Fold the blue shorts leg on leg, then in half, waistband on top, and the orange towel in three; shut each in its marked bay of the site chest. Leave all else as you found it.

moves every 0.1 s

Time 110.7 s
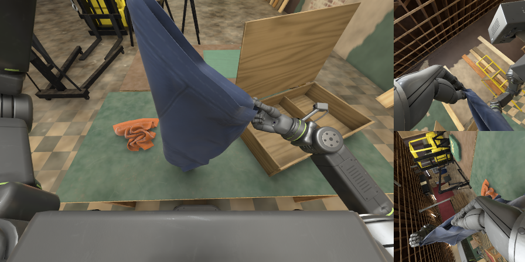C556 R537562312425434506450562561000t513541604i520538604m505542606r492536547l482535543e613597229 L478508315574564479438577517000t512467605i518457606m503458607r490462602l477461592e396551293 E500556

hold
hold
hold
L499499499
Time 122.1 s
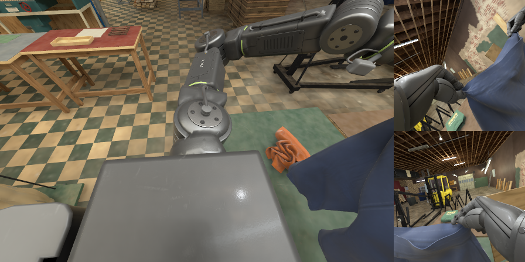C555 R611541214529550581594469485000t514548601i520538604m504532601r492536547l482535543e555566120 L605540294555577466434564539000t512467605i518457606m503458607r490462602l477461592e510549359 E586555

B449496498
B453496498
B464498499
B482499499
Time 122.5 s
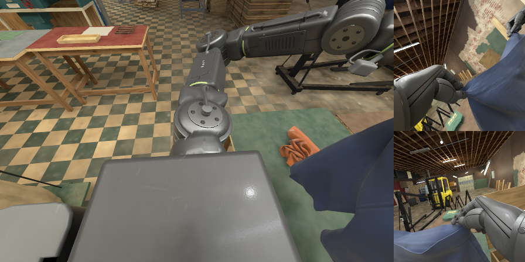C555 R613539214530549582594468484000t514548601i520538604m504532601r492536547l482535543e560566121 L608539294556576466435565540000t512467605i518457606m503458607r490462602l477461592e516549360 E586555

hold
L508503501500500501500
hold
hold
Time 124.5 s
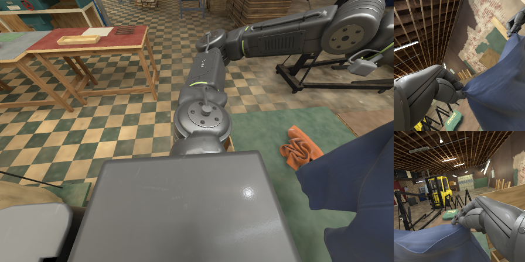C555 R612540214530550581594469485000t514548601i520538604m504532601r492536547l482535543e556566120 L607540294555576466435564540000t512467605i518457606m503458607r490462602l477461592e512549359 E586555

hold
hold
hold
hold
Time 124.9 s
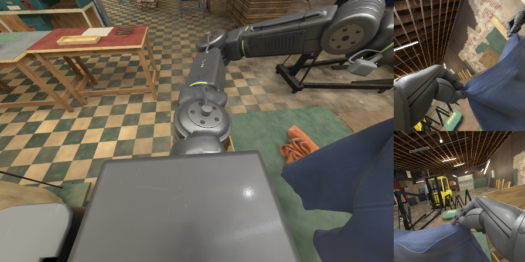C555 R612540214530550581594469485000t514548601i520538604m504532601r492536547l482535543e556566120 L607540294555576466435564540000t512467605i518457606m503458607r490462602l477461592e512549359 E586555

hold
hold
hold
hold
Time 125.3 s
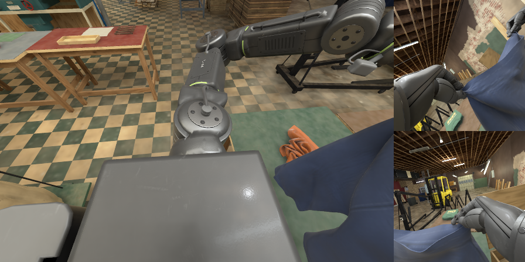C555 R612540214530550581594469485000t514548601i520538604m504532601r492536547l482535543e556566120 L607540294555576466435564540000t512467605i518457606m503458607r490462602l477461592e512549359 E586555

hold
hold
hold
hold
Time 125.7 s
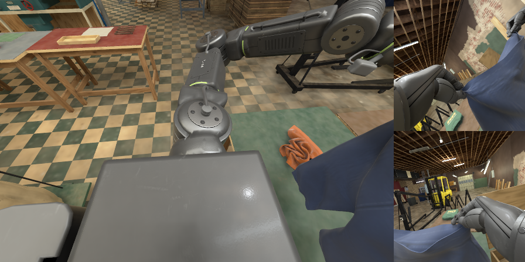C555 R612540214530550581594469485000t514548601i520538604m504532601r492536547l482535543e556566120 L607540294555576466435564540000t512467605i518457606m503458607r490462602l477461592e512549359 E586555

hold
hold
hold
hold
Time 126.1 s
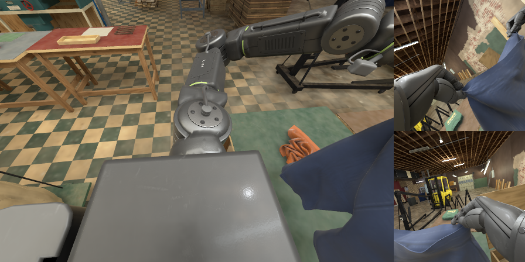C555 R612540214530550581594469485000t514548601i520538604m504532601r492536547l482535543e556566120 L607540294555576466435564540000t512467605i518457606m503458607r490462602l477461592e512549359 E586555

hold
hold
hold
hold
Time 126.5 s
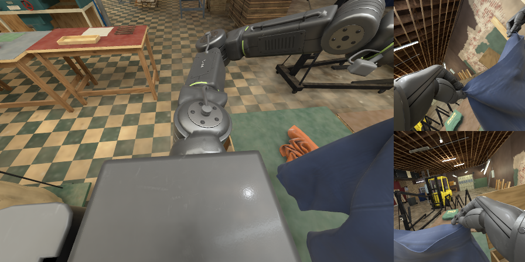C555 R612540214530550581594469485000t514548601i520538604m504532601r492536547l482535543e556566120 L607540294555576466435564540000t512467605i518457606m503458607r490462602l477461592e512549359 E586555

hold
hold
hold
hold
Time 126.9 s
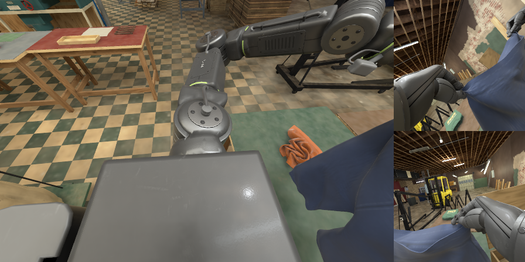C555 R612540214530550581594469485000t514548601i520538604m504532601r492536547l482535543e556566120 L607540294555576466435564540000t512467605i518457606m503458607r490462602l477461592e512549359 E586555

hold
hold
hold
hold
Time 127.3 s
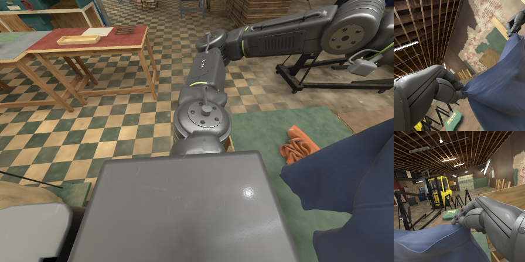C555 R612540214530550581594469485000t514548601i520538604m504532601r492536547l482535543e556566120 L607540294555576466435564540000t512467605i518457606m503458607r490462602l477461592e512549359 E586555

E494500
E475500
E447499
E415497
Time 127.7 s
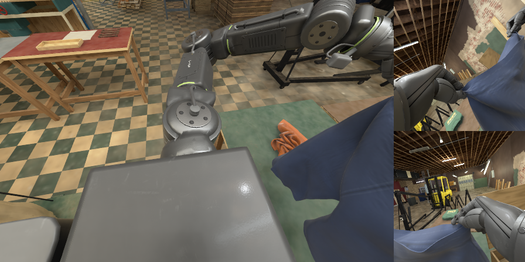C555 R613540228520550585595469496000t514548601i520538604m504532601r492536547l482535543e569566128 L598540307559576473430564531000t512467605i518457606m503458607r490462602l477461592e495549360 E579555

E385496
E361495
E345495
E338494
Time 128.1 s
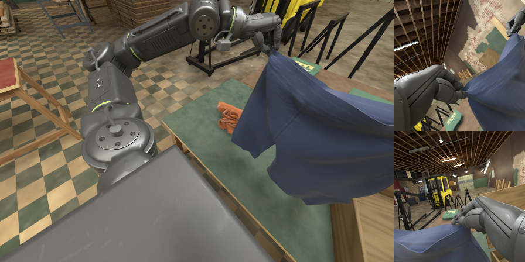C554 R596541290470550581581469549000t514548601i520538604m504532601r492536547l482535543e614567183 L540540348564576510425564488000t512467605i518457606m503458607r490462602l477461592e425550336 E546554

E340494
E351495
E371496
E399497
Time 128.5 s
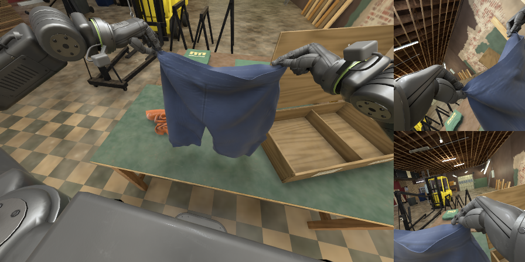C553 R543541335428550549538469587000t514548601i520538604m504532601r492536547l482535543e620567258 L464541350546576545445564446000t512467605i518457606m503458607r490462602l477461592e378550273 E510552

E433497
hold
hold
hold
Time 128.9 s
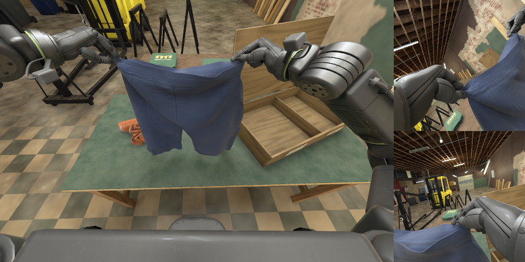C552 R525541341421550536522469592000t514548601i520538604m504532601r492536547l482535543e614567278 L444541342538576552455564438000t512467605i518457606m503458607r490462602l477461592e372550252 E500552

hold
hold
hold
hold
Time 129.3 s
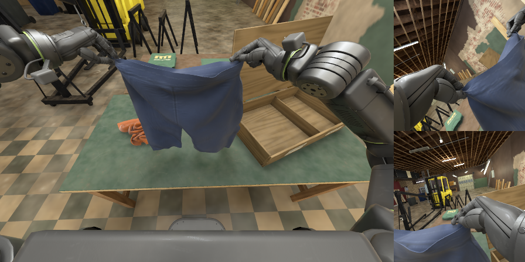C552 R525541341421550536522469592000t514548601i520538604m504532601r492536547l482535543e613567278 L444541341538576552456564438000t512467605i518457606m503458607r490462602l477461592e372550251 E500552

hold
B498500500
B489500500
B476500500
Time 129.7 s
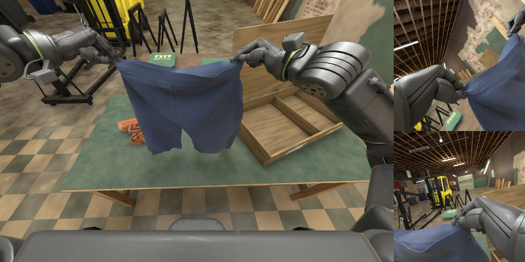C553 R525542340421550535522469593000t514548601i520538604m504532601r492536547l482535543e613567277 L444541341538577552456564437000t512467605i518457606m503458607r490462602l477461592e372550250 E500552

B462501500
B451501500
B442501500
R500499497 B437501500
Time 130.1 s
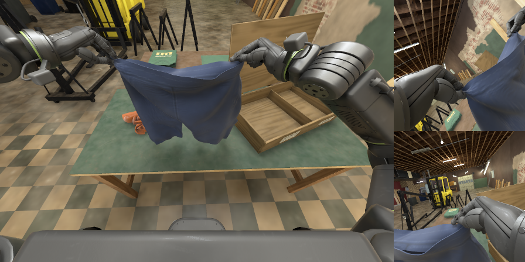C552 R525541340421550536522469592000t514548601i520538604m504532601r492536547l482535543e614567281 L444541341538576553456565438000t512467605i518457606m503458607r490462602l477461592e372550254 E500552

B435501500
B437501500
B442501501
B449501501
